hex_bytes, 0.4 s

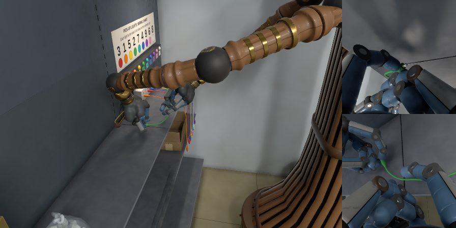R -62 575 1090, -76 61 -25, 60 79 12, 0, tips 0 25 138, 20 -2 178, 0 -24 91, -19 -1 179. L -152 617 1023, 29 91 31, -94 34 -11, 0, tips 0 -29 138, 13 3 160, 0 24 88, -13 0 160. Base. Camera 1641, -2 48 88, 100 5 0

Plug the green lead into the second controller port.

64D87DA248507EA73DFFF80080080080080080080080080080080080081780B7FD800800800FFF800800800800800800800800800800800800800800800
